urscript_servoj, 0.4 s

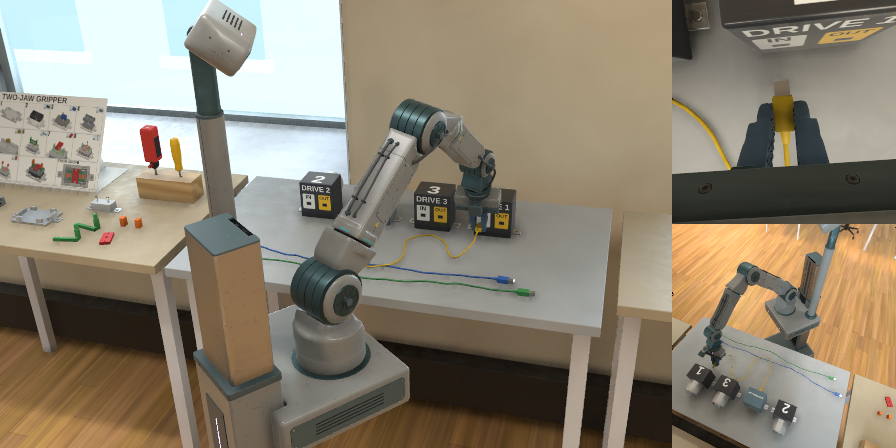R joints -10 41 12 89 -3 34 -18, 657 221 911, 24 20 -95, 62 -78 -1, 15. Torso joints 503. Base. Camera -622 -1200 1917, 45 76 -46, 84 -54 -5
servoj([-0.1690, 0.7205, 0.2159, 1.5509, -0.0497, 0.5850, -0.3196])
rq_move(221)
set_torso([0.503])
set_base([0.000, 0.000, 0.0000])

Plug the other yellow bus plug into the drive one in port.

servoj([-0.1801, 0.7438, 0.2104, 1.5267, -0.0534, 0.5819, -0.3110])
rq_move(255)
set_base([0.000, 0.000, 0.0003])
